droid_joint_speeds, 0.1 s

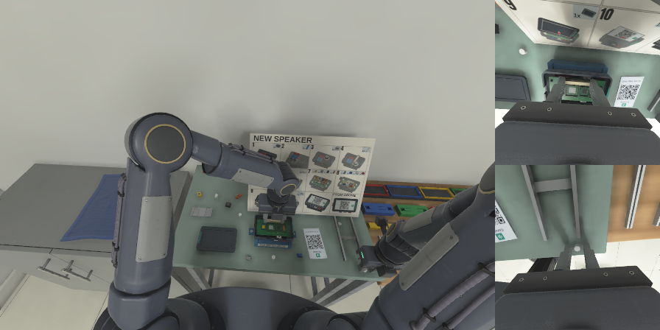R joints -9 21 -50 135 0 19 -37, 263 -354 18, 0 0 -100, 0 -100 0, 23. L joints -25 50 19 99 -39 53 69, 387 -64 64, 0 0 -100, 0 -100 0, 47. Torso joints 532. Base. Camera 52 4 695, 68 5 -73, 7 -100 0

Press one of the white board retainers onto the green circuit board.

[0.03, 0.02, 0.03, -0.01, 0.02, -0.01, -0.01, 0.79, 0.00, 0.00, 0.00, 0.00, 0.00, 0.00, 0.00, 0.66, 0.000, 0.000, 0.000, 0.00]
